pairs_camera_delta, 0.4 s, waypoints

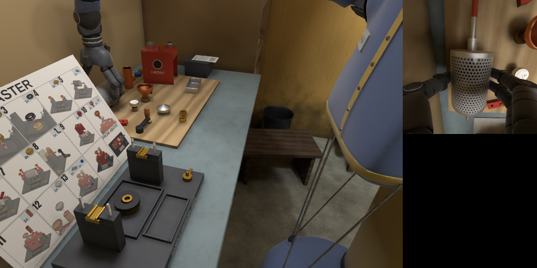R -350 -138 990, -2 84 55, 96 17 -23, 73, tips 0 -48 176, 15 48 178, -15 48 178. Camera 1293, 3 -84 -55

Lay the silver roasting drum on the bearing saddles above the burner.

position x=+1 y=-38 z=-24 grip=-15 thumb thumb_x=+0 thumb_y=+31 thumb_z=-7 index index_x=+0 index_y=-25 index_z=-4 middle middle_x=+0 middle_y=-26 middle_z=-4
